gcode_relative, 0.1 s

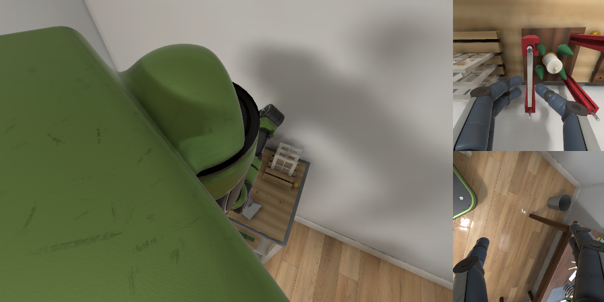R 340 -316 111, 40 -15 -90, 85 -31 43, 126, tips 0 -75 146, 12 74 147, -12 74 147. L 429 608 192, 14 7 -99, -59 81 -3, 21, tips 0 19 146, 12 -18 146, -12 -18 147. Base. Head 68 55. Camera 60 69 998, 22 54 -82, 93 -38 0

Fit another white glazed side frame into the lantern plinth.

T2 G91 G1 X9.1 Y-12.4 Z3.3 A-0.3 B0.1 C-7.5 S21.3
